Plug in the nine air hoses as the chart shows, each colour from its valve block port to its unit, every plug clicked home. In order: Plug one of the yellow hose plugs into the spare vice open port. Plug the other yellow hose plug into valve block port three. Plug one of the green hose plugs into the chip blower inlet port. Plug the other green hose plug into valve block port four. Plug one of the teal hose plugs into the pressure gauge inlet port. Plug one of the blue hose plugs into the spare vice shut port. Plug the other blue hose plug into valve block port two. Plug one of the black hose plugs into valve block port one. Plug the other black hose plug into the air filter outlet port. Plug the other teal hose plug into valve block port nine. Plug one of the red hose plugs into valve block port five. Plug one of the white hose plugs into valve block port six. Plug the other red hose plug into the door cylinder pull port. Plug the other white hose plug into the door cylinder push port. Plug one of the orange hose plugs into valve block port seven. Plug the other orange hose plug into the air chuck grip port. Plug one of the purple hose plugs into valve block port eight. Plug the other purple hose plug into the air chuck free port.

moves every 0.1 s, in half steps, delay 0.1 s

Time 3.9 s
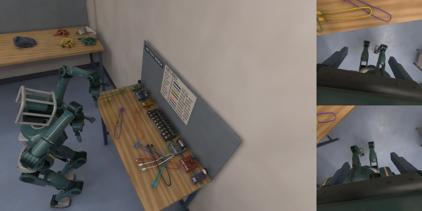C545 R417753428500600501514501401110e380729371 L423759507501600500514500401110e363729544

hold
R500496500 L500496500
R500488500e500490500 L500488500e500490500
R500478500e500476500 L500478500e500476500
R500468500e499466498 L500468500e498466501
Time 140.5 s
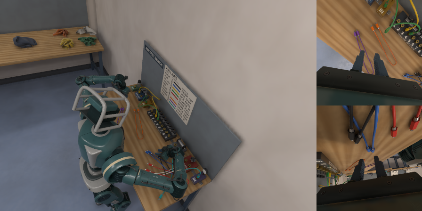C545 R542821445441571540444500417027e561754356 L470770538515596525585500447027e392743537

R472548535
R478552525499502498500
R487546515
R496536506
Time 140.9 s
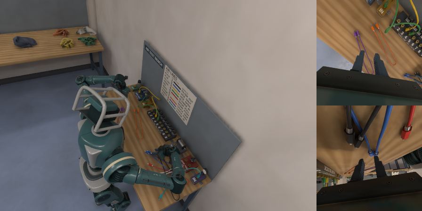C545 R537830452442571539444500417027e562760363 L470770538515596525585500447027e392743537

R498526501
R499518498500500500506
R497510493
R492504488500500500507
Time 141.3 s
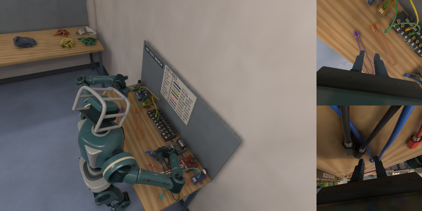C545 R536836452442572539444500417031e561763365 L470770538515596525585500447027e392743537

R491500484
R492500486500500500494
R498498501
R503496512
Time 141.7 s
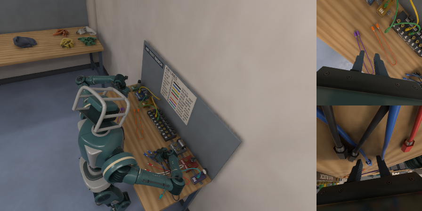C545 R534837449442571539444500417035e561763362 L470770538516596525585500447027e392743537

R505496511
hold
R501500502
hold
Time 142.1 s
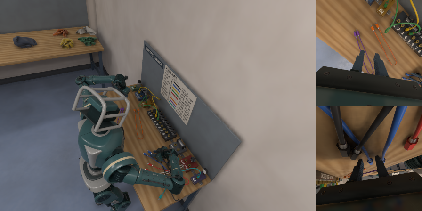C545 R535836451442571539444500417032e561763363 L470770538515596525585500447027e392743537

hold
hold
R490500507500500500495
R478500514
R474500516e502492519
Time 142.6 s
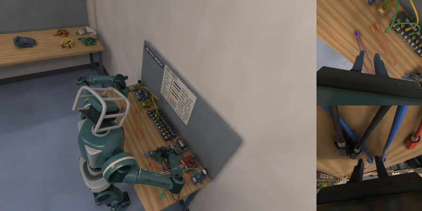C545 R533836452442571539444500417027e561763364 L470770538515596525585500447027e392743537

R476500515e502492519
R485506511e499502513
R495514502
R500510500
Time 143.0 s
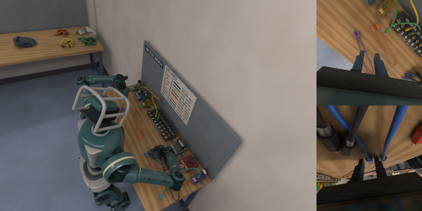C545 R529837455442572539444500417027e561763368 L470770538516596525585500447027e392743537

hold
hold
R500506500499500498473
hold
hold
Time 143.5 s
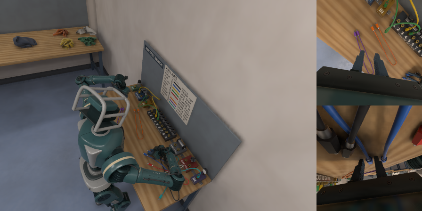C545 R529837455442571539444500417023e561763368 L470770538516596525585500447027e392743537

hold
hold
hold
R501484502
R497460508
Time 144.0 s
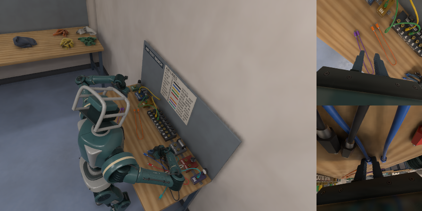C545 R529837455442572539444500417016e561763368 L470770538516596525585500447027e392743537

R479442536501500502500
R458438563500502504500
R450430575497508512500
R453424571496514521500
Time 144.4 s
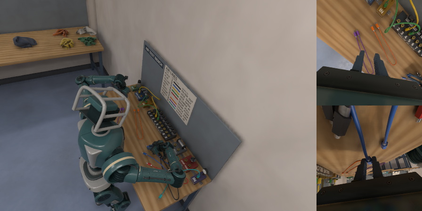C545 R525827462442571539443499418016e562758373 L470770538515596525585500447027e392743537

R457416565496518526500
R459412560497520528500e499478531
R462406558496522530500e499470531
R463406554496520530500e498474525
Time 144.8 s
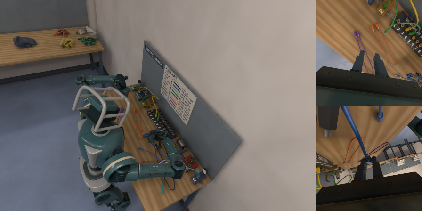C545 R516809477436562545435486426016e562754382 L470770538515596525585500447027e392743537

R464402553496520530500e497474523
R467400550496520530500e496478521
R469398549498520529500
R472398545498520529500
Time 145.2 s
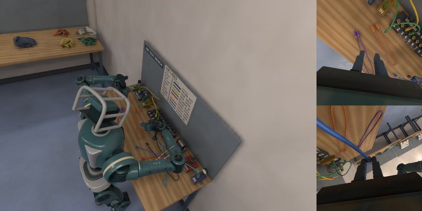C545 R508788488431549553429468437016e561748387 L470770538515596525585500447027e392743537

R472396545498520529500
R476396544500520530500
R475394542500520530500
R475394542500520530500
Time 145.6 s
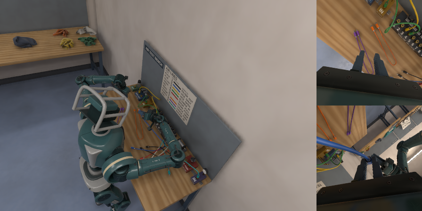C545 R503766498431534563429452448016e560742391 L470770538515596525585500447027e392743537

R477392541500520530500
R477390541500520530500
R475388542501520532500
R475390542501520532500
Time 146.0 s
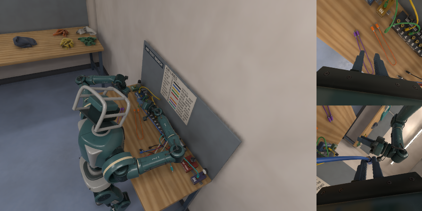C545 R499743506435520573435437459016e558733395 L470770538515596525585500447027e392743537

R478390540499520533500
R481390537499518531500
R481390537500518530500
R483390536500520530500
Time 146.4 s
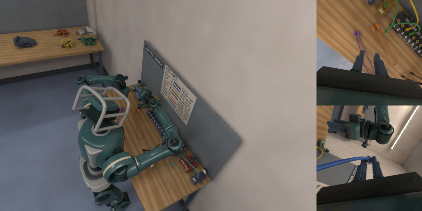C545 R494720514442506581446422467016e553722400 L470770538515596525585500447027e392743537

R484390538501520532500
R485390535499518533500
R487392534499518531500
R489392533500518530500
